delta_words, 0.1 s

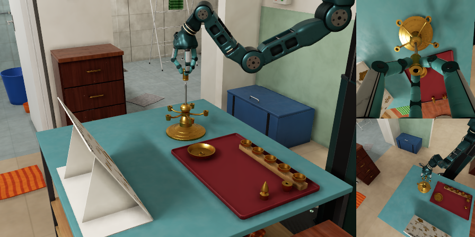R 25 406 1399, 0 100 -1, 94 0 -35, 16, tips 0 -15 151, 14 8 152, -15 8 152. Base. Camera 677, 0 40 92, 100 1 0

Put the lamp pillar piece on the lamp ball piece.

R down 3 close 15t500520488i473485481m528485480
